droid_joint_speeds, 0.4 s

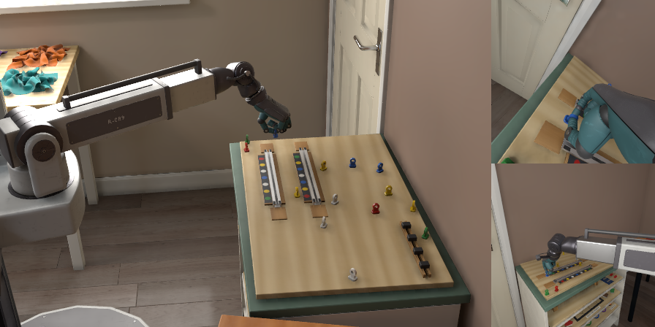R joints -17 91 121 -20 -64 40, 725 158 847, -5 3 -100, 95 -32 -6, 0, tips 18 40 104, 20 53 103, 7 33 70, -8 28 65, -17 31 56. Torso joints 543. Base. Camera 150 -1560 1793, 23 84 -50, 96 -29 -3

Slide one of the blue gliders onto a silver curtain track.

[-0.04, -0.12, -0.048, -0.04, 0.10, 0.09, 1.00, -0.003, -0.010, 0.016, -0.003, 0.007, 0.016, 0.000, -0.002, -0.004, 0.000, 0.000, -0.003, -0.001, 0.000, -0.004, 0.000, 0.000, 0.000, 0.000]
